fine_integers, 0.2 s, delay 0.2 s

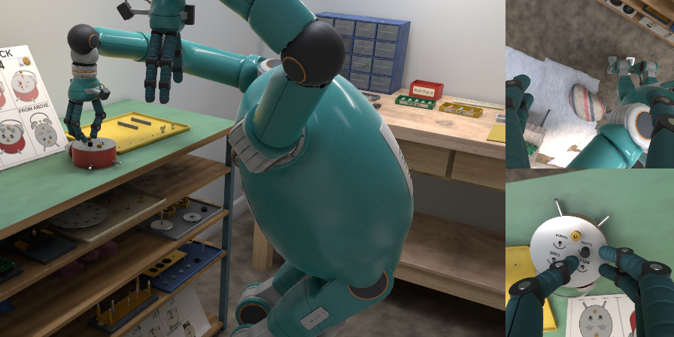R 551 -37 88, 1 0 -100, 46 89 0, 22, tips 0 -21 147, 12 18 147, -12 18 147. L 248 363 328, 0 0 -100, 0 -100 0, 126, tips 0 75 145, 12 -74 147, -12 -74 147. Base. Camera 14 1334 559, 8 -93 -36, -99 -11 6
55084,-3718,8795,7490,30451,-10,2160,0,-2087,14738,1151,1807,14657,-1151,1761,14665,24822,36274,32762,31412,4,8,12610,0,7514,14544,1152,-7408,14653,-1151,-7408,14653,0,0,0

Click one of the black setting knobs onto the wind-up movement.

54976,-4309,7065,7496,30465,10,1926,0,-1917,14637,1151,1772,14646,-1152,1787,14655,24843,36239,32755,31413,-8,6,12610,0,7514,14544,1151,-7408,14653,-1152,-7408,14653,-9,-5,3
